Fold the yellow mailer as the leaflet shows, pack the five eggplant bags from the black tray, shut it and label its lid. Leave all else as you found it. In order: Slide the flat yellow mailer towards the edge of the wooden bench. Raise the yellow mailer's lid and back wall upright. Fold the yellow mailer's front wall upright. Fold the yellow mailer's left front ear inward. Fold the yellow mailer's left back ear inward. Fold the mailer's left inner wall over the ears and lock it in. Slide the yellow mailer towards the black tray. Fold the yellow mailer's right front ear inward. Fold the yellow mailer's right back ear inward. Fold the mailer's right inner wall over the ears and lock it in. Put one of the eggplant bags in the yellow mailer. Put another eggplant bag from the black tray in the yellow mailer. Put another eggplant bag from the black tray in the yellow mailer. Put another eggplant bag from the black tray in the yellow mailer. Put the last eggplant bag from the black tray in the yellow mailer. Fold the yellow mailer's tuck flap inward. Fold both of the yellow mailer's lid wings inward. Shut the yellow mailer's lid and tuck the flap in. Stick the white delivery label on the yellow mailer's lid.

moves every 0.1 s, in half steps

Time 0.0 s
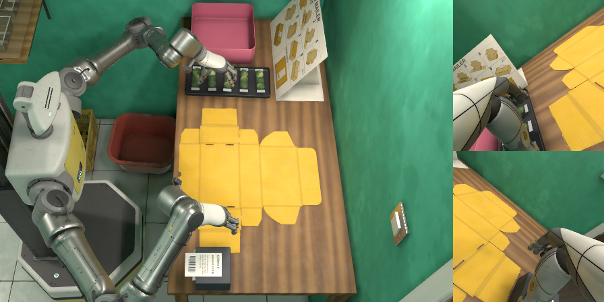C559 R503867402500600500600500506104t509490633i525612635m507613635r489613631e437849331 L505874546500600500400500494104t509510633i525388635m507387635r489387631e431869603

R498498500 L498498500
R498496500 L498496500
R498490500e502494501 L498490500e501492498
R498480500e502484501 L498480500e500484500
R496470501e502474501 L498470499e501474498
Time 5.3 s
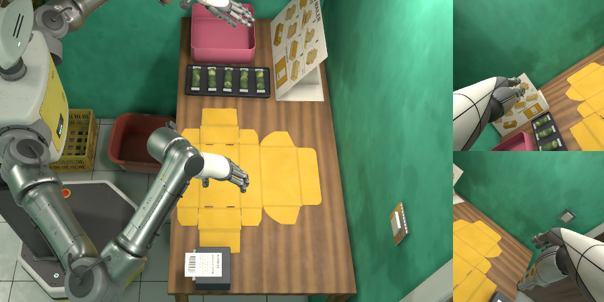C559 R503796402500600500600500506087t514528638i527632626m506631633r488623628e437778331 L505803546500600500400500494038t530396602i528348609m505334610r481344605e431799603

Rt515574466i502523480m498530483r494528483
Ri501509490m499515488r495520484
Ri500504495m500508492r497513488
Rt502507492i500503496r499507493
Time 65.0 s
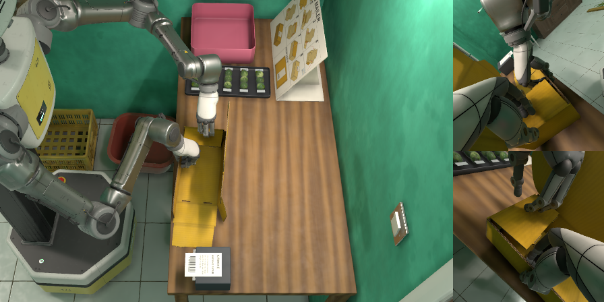C559 R475897477472596500595528515000t517541633i524557634m506555634r489550630e415865405 L496881502509600499508500600025t515471635i525433635m506427636r489427631e437828590

hold
L498520499i501490501
L498542499
L498562499i500489502
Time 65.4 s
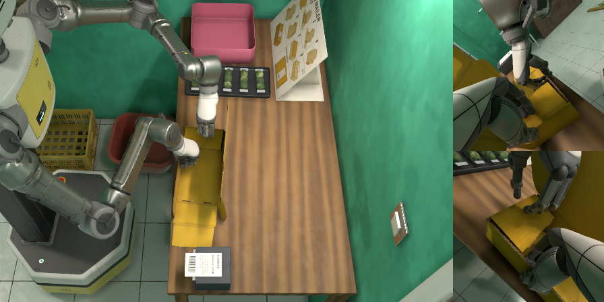C559 R475897477472596500595528515000t517541633i524557634m506555634r489550630e415865404 L496884501509600499508500600025t515471635i525432634m506428636r489427631e437829590

L498570500i500488503
L498566500i500501500
L497566503i500506499
L497556505t501497499i500507499m500506499
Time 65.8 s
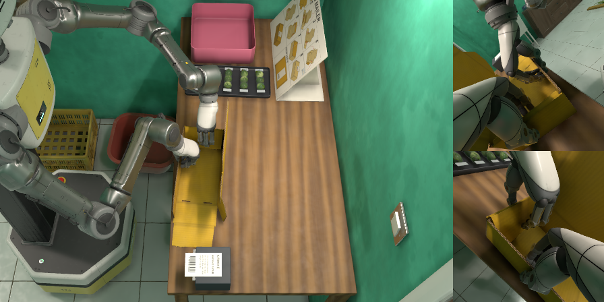C559 R475897477472596500595528515000t517541633i524557634m506555634r489550630e415865405 L496895500509600498508501600036t514474635i525423636m506422637r489427631e435835587

Lt501491498m500504498
Lt502486497i499508498m500505498
Lt502486498
L497526511t501487498i499508499
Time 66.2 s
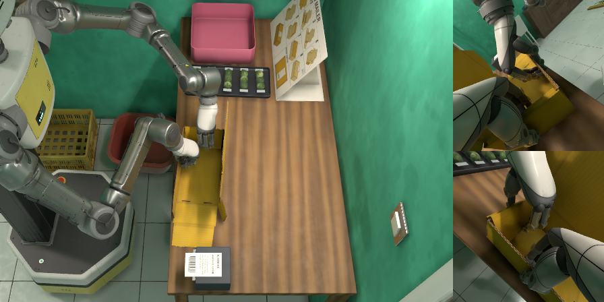C559 R475897477472596500595527515000t517541633i524557634m506555634r489550630e415865405 L496897500510599497508502600037t514475635i525422635m507421636r489426631e435836586

L497526513t501488498
L497524513502500501500t501488498r500501500
L498524515t501488498
L498524515503498503500t501488498r500501500
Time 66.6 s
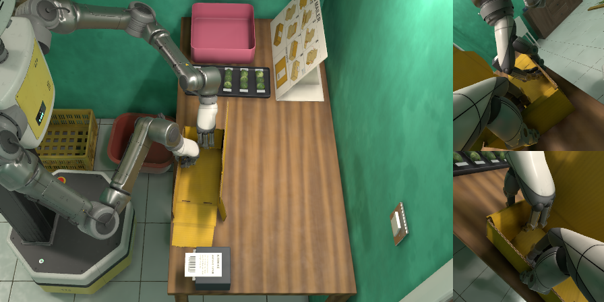C559 R475897477472596500595527515000t517541633i524557634m506555634r489550630e415865405 L496897500510599496509503600037t515473635i525421636m507420636r489425631e434836587

L498524515503498503500t501489498
L498522515502500501500
L498522517502500501500
L498522517
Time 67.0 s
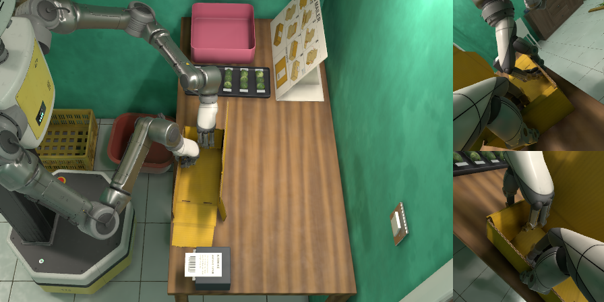C559 R475897477472596500595527515000t517541633i524557634m506555634r489550630e415865405 L496897500509599494509505599036t515472635i525420636m507420636r489424631e434836587

L498520517502498501500
L499520519502500501500t501490498r500501500
L499520519502500501500
L499520519502500501500
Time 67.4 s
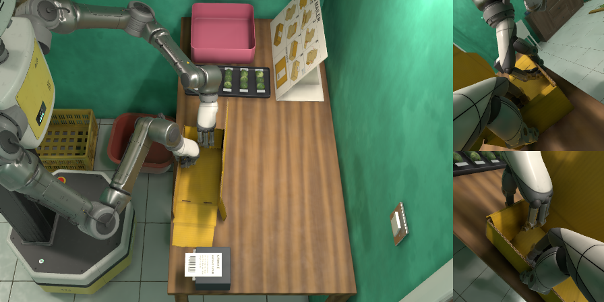C559 R475897477472596500595527515000t517541633i524557634m506555634r489550630e415865405 L496897501509599492509507599036t515471634i525419636m507419636r489423632e433836588

hold
hold
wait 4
Rt507527488i497484493
Rt507527488
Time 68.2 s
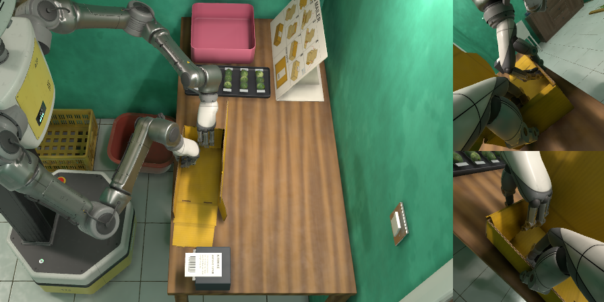C559 R475897477472596500595527515000t517542633i523557634m506555634r489550630e415865405 L496897501509599492509507599035t515470634i525418636m507419636r489422632e433836588

Rt507527488
hold
Rt507527488i500486494m500493497
hold
hold
Rt507527488i499485493
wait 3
L496490509509498502500
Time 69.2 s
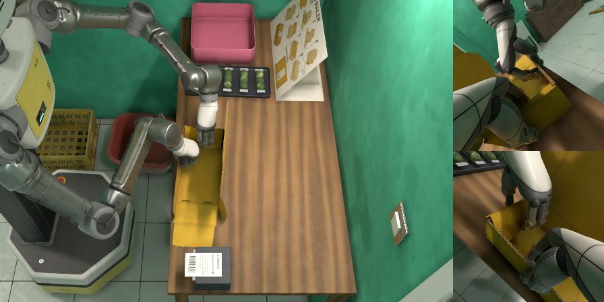C559 R475897477472596500595527515000t517541633i523557634m507556634r489550630e415865405 L496897501509599492509507599035t515470634i525418636m507419636r489422632e433836588

L497462505513496501500
L500432500512496499500t501491498i499512498
L499416502t501489497r500502500
L501420520499500502500t501488497i500504499m500503500
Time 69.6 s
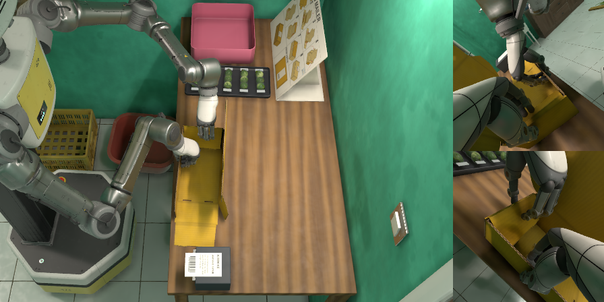C559 R475897478472596499595528515000t517541633i523557634m507555634r489550630e415866405 L496886503509600499507501600023t516467634i525428635m506426635r489425631e435830590

L507438544491502504500t500490497m500502500
L516460579482502509500t499501500i500501500m500501500r500501500
L522478602474500513500t498512503i500498501m500500501r500502500
Rt507527488i498485493m499493496 L526490603474500513500
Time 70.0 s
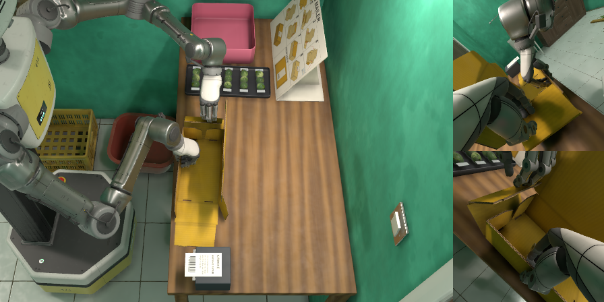C559 R475897478472596500595528515000t517541633i523557634m507555634r489550630e415865405 L498876516504599487508513599017t517462632i525430635m506428635r489427631e431825599

Rt507527488 L520496563484500508500
Rt507527488 L507498521
Rt507527488
R497498497500500500500t507527488 L497498497500500500500
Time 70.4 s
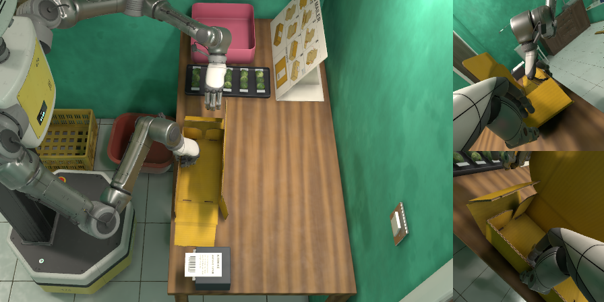C559 R475897478472596500595528515000t517541633i523557634m507555634r489550630e415865405 L501876525501598479507521598026t515470634i525428635m507428636r489428631e429825601

Rt507527488m499492496
Rt507527488
Rt507527488
Rt507527488 L498498499
Rt507527488
R500504498t507527488 L505500511498500500500
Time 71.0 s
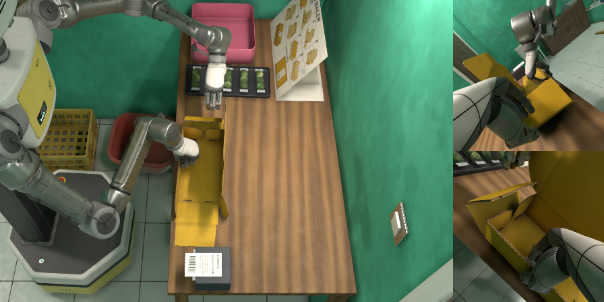C559 R475897477472596500595528515000t517541633i523557634m507555634r489551630e414866404 L501875525501598479507521598026t515470634i525428635m507428636r489428631e429825601

R498508499501498504500t507527488 L513500528495500503500
R498510499t507527488i499486494 L539508531495500503500
R498510499501500504500t507527488 L569516522495500503500
Rt507527488 L593524507
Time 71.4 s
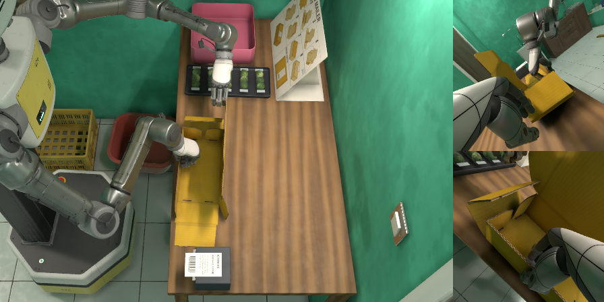C559 R475897477471596500595528516000t517541633i523557634m507555634r489551630e415865404 L508877530499597475507525597026t515470634i525428635m507428636r489428631e433826596

Rt507527488 L602526497
Rt507527488 L584528473
R496508499t507527488 L553526447
Rt507527488 L521526420
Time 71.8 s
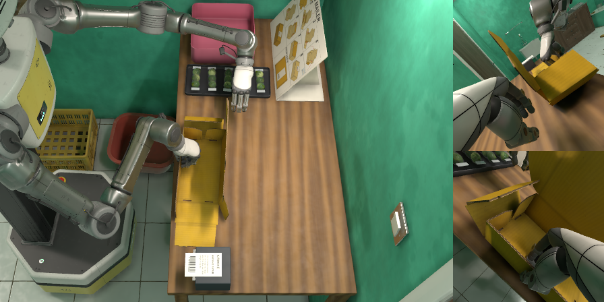C559 R475897477471596500595529516000t517541633i523556634m507555634r489551630e415865405 L525883526497596474507526596026t515470634i525428635m507428636r489428631e447824576

Rt507527488 L498526403501500498500e515514447
Rt507527488 L482528397e506520459
Rt507527488 L479524400
Rt507527488 L472516431
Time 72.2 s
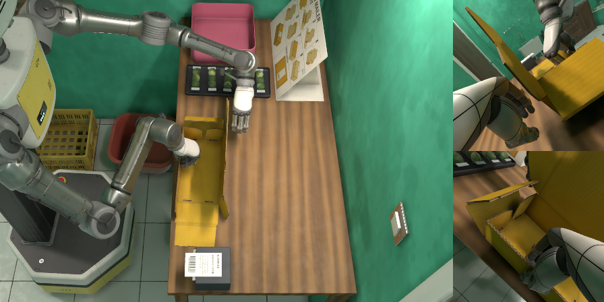C559 R475897477471596500595529516000t517541633i523557634m507555634r489551630e415865405 L524889506498597474507526596026t515470634i525428635m507428636r489428631e449828567

Rt507527488 L464508466
Rt507527488 L466500496
Rt507527488 L472498503
Rt507527488 L478498502
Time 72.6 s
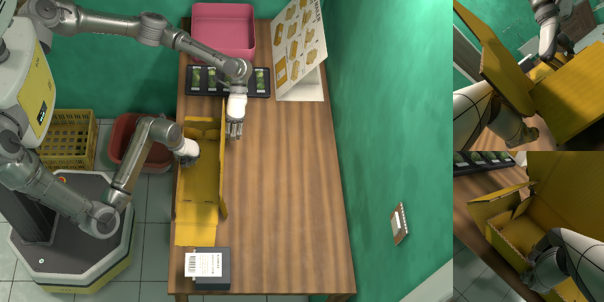C559 R475897477471596500595529516000t517541633i523557634m507555634r489551630e415865405 L519890502498597475507525596026t515470634i525428635m507428636r489428631e445832572

Rt507527488 L480500501
Rt507527488 L485498500
Rt507527488 L492498500
Rt507527488 Li501500500
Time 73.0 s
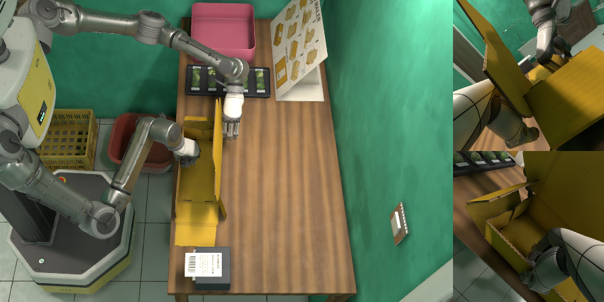C559 R475897477471596500595529516000t517541633i523556634m507555634r489551630e415865405 L516890502498597474506526596026t515470634i524429635m507428636r489428631e443833574

Rt507527488
Rt507527488
Rt507527488
Rt507527488 Li501500500
Rt507527488
Rt507527488 Li502499500
Rt507527488 L508498515500498500500
Rt507527488 L521496534500496500500
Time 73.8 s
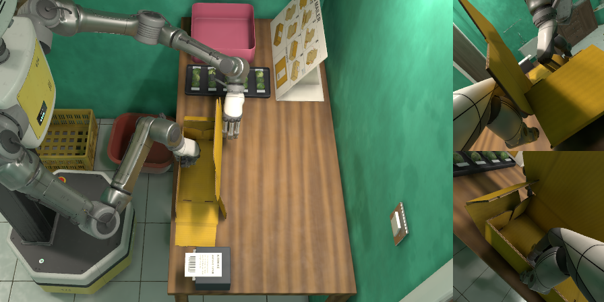C559 R475897477471596500595529516000t517541633i523556634m507555634r489551630e415865405 L517890504498597474505526596026t515471634i526428635m507428636r489428631e444833574

Rt507527488 L525488566
Rt507527488 L522482594501498498500i499500500
Rt507527488 L515476610500498498500e499472537
Rt507527488 L507476608
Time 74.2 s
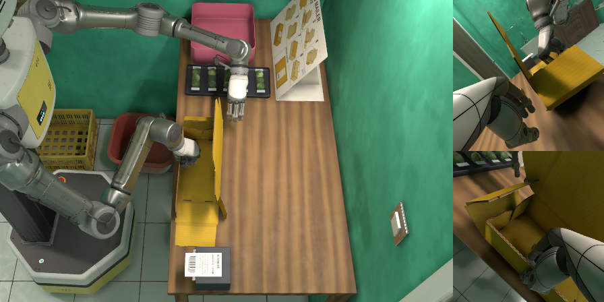C559 R475897477471596500595529516000t517541633i523556634m507555634r489551630e415865405 L521886523500596474504526596027t515471634i525428635m507428636r489428631e443829580

Rt507527488 L475474581489500499500
Rt507527488 L431472546480502495500
Rt508527488 L398470522473502492500
Rt508528488 L385470511469502491500e398532588
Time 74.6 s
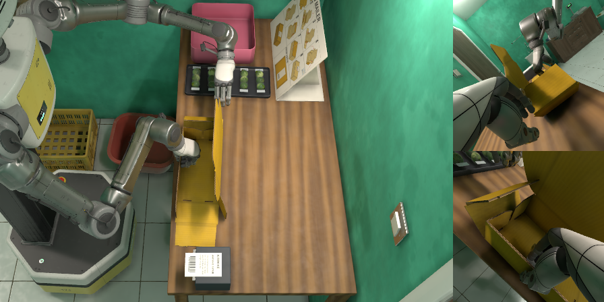C559 R475897477471596500594529516000t517541633i523556634m507555634r489551630e415866405 L507880532504592461506539592027t515471634i525428635m507428636r489428631e430831596

Rt508527488 L407484491464502495500e422538549
Rt508527488 L441502470461504500500
Rt508527488 L473512466471502501500
Rt508528488 L490508478486502502500
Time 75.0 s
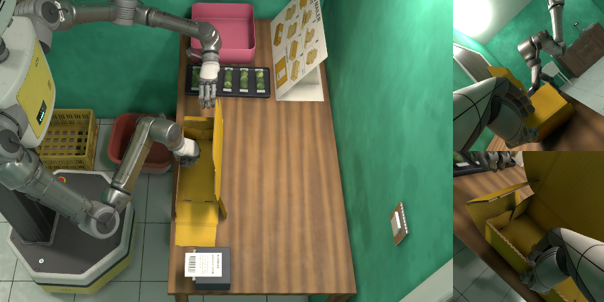C559 R475897477471596500595529516000t517541633i523556634m507555634r489551630e415865405 L496880527505581442508557582027t515471634i525428635m507428636r489428631e418839601

Rt508528488
Rt508528488
Rt508528488
Rt508528488 L498508484492500500500
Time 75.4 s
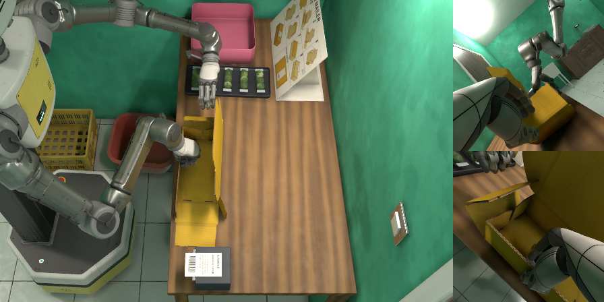C559 R475897477471596500595529516000t517541633i523556634m507555634r489551630e415865405 L496880527505581441509558581027t515471634i525428635m507428636r489428631e418840601

Rt508528488 L496522466480502501500
Rt508528488 L496530452476502502500
Rt508528488 L497526447480502501500
Rt508528488 L496518445
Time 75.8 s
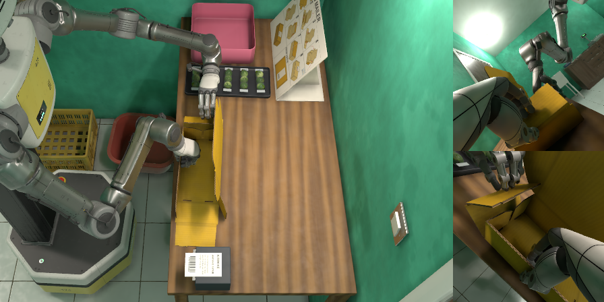C559 R475897477471596500595529516000t517541634i523556634m507555634r489551630e415865405 L496885517504571429510570571027t515471634i525428635m507428636r489428631e418847592

Rt508528488 L494510444502500500500e510508481
Rt508528488 L494502444515498500500i500501500
Rt508528488 L495498448525498500500
Rt508528488 L495498458531496498500
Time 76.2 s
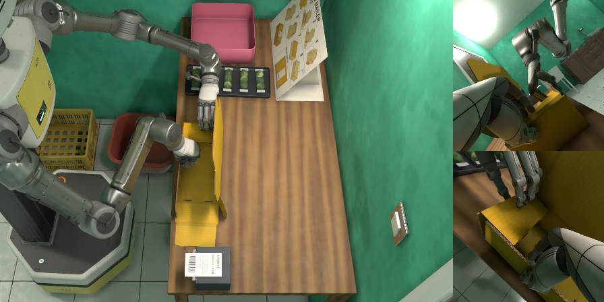C559 R475897477471596500595529516000t517541634i523556634m507555634r489551630e415865405 L495886507503577436509564577027t515471635i525428636m506428636r489428631e421847591

Rt508528488 L496500470534496497500
Rt508528488 L495504481536496497500
Rt508528487 L497506486538496496500i499502500
Rt508528487 L497512488538498496500t500499499
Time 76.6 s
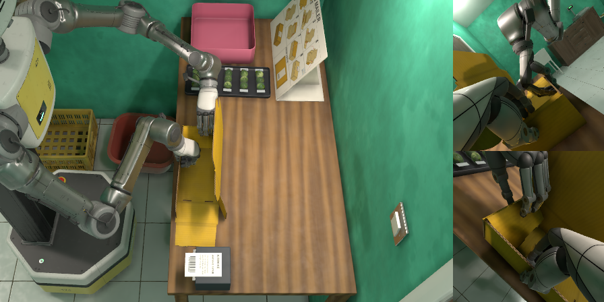C559 R475897477471596500595529516000t517541633i523556634m507555634r489551630e415865405 L495888504506592461507539592027t515471635i525428636m506428636r489428631e425840594

Rt508528487 L499514488538498496500
Rt508528487 L499524488538496496500e532470490
Rt508528488 L498536492536496497500e529480484
Rt508528487 L498546492534498497500i500501499e525492475
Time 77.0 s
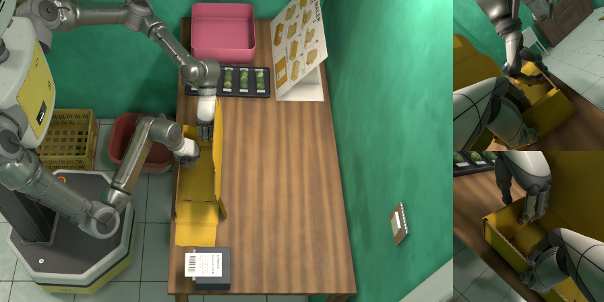C559 R475897477471596500595529516000t517541633i523556634m507555634r489551630e415865405 L495894503508599486505513599027t515471634i524428636m506428636r489428631e431834593

Rt508528487 L498548492532498496500e523500469
Rt508528487 L499534494524498496500
Rt508528487 L498516499t500500501
Rt508528487
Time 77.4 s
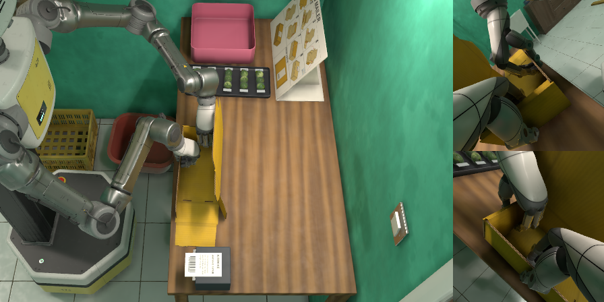C559 R475897477471596500595529516000t517541633i523556634m507555634r489551630e415865405 L495900503509600500504500600026t515471634i524428635m506428636r489428631e434834588

Rt508528487 L498500500
Rt508528487 Lt500499500i500499501m500502500r500501500
Rt508528487 L500498500t501496500m500505500r500505500
Rt508528487 L499498502498500500500t501494500m500503500
Rt508528487 L499498504t501494500i500499500m500501499r500505500
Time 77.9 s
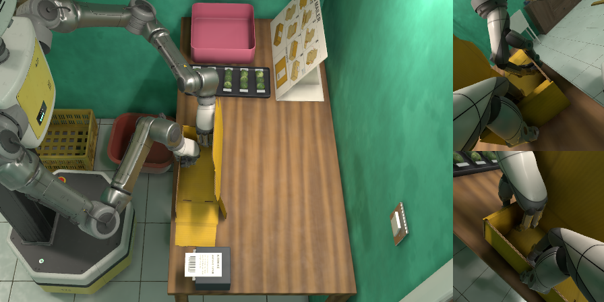C559 R475897477471596500595529516000t517541633i523556634m507555634r489551630e415865405 L495900503509600500504500600025t515469635i525427636m507429636r489430632e434834589

Rt508528487 L499498504498500500500t501490497i500507498m500504498
Rt508528487 L499496502498500500500t502478492i499515496m500509497r500505498
Rt508528487 L499496502496500501500t504466484i498521492m500512495r500507498
Rt508528487 L498494500t504467484i498516494
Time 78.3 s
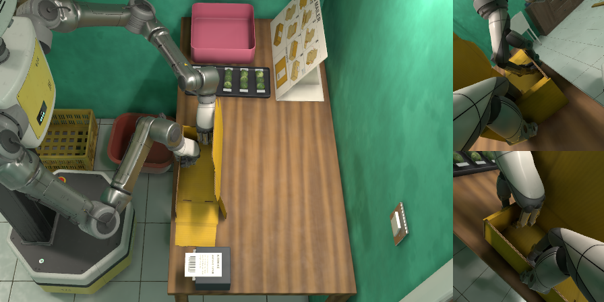C559 R475897477471596500595529516000t517541633i523556634m507555634r489551630e415865405 L495901504509600498504502600006t517460633i524439633m507437633r489436630e433834590

Rt508528487 L498492499496500499500t503469485i499511496m499507498
Rt508528487m499492496 Lt502471486r500503499
Rt508528487 L497492497496500499500t502471486i499513496m499507498
Rt508528487 Lt502470486i498514495m500509497r500504499
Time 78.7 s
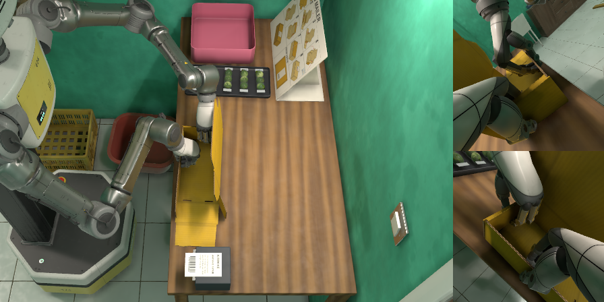C559 R475897477471596500595529516000t517541633i523556634m507555634r489551630e415865405 L495900505509599495504504600004t517458632i525438633m506438634r489437631e432835591

Rt508528487 L497494497t502469485i498515494m500510496
Rt508528487 Lt502469485
Rt508528487 Lt502469485r500505498
Rt508525489i499488494m499493496 Lt502469485i497515494
R498506499t504512496i499494498m500497498 Lt502469485
R498500499t500499500i499500500m500501500 Lt502469485m499510495
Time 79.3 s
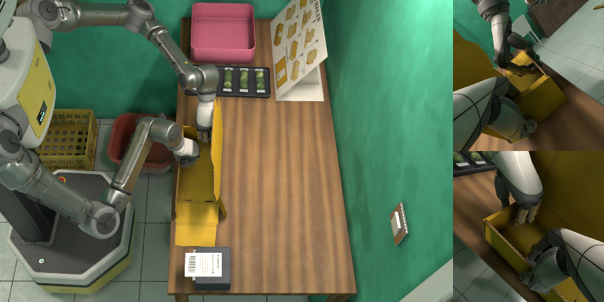C559 R475897477471596500595529516000t517541633i524556634m506554634r489551630e415865405 L495900505509599495504505600004t517458633i524439634m506438634r489438631e432835591

R498496499i499501500r500501500 Lt502469485
R498490499i500501500m500501500 Lt502469485
R498464499t500500499m500502500r500502500 Lt501469485
R496432501t500499500i500502500m500502500r500503500 Lt501469485m500510495
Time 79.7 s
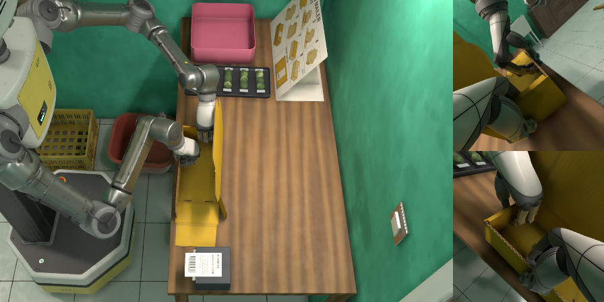C559 R475894477470595500594529516003t517539634i523559634m507556634r489552630e416865405 L495900504509599495505505600003t517458633i524439634m506438634r489438631e432834591

R497426511500502492500t499495500i500506500m500507501r500507500 L498498500500500500500t501469485
R494440524499504482500t499491500i501512500m500513501r500515501 Lt501469485m500511495
R490466535499508473500t498489500i501514501m500515501r500517501 Lt501469485
R490482544498512469500t498490501i501513501m500514501r500518501e504500516 Lt500470485
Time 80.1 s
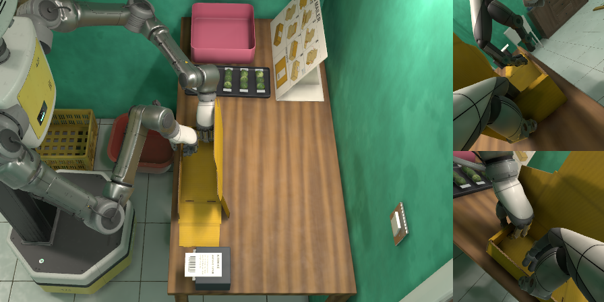C559 R475882482481598501597518513022t515531633i524570635m507568635r489565631e418864408 L495900505508599494505505600003t517458633i524439634m506439634r489438631e432834591

R488492549497512466500i501507501e513492509 Lt500470485
R490494548497512464500r500507500e512492514 Lt500470486
R490494550499512463500e503502526 Lt500470486
R488494550499512465500r500501500 Lt500470486
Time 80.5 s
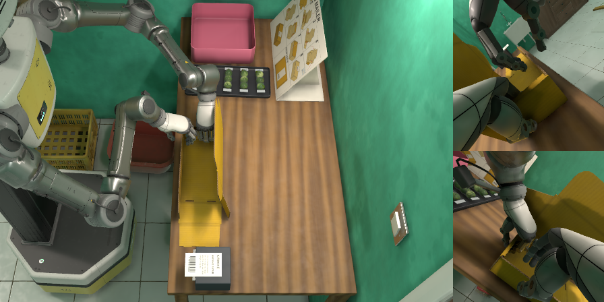C559 R474881492506600500600494504036t514524635i525577636m507576635r489577631e419863412 L495900505508599494505505600003t517458633i524439634m506439634r489439630e432834591

R488494550499510465500 Lt500470485r500505498
R488496549499510463500 Lt499470485
R490496535499508473500 Lt499470485m500511494
R494498516501504487500 L499498496t499470485
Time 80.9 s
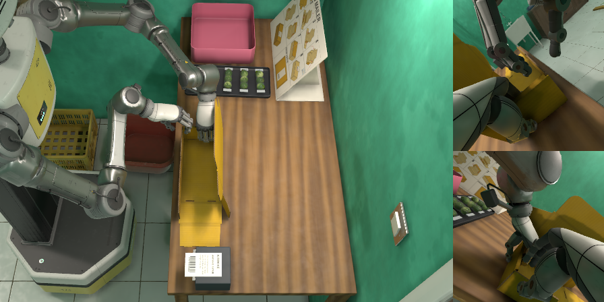C559 R472880502530595499595470497036t514524635i525577636m507577635r489577631e418865420 L495900505508599494505505600003t517458633i524439634m506439634r489439630e432834591

Lt499470485i498514494
Lt499470485
Lt499470486
Lt498470486
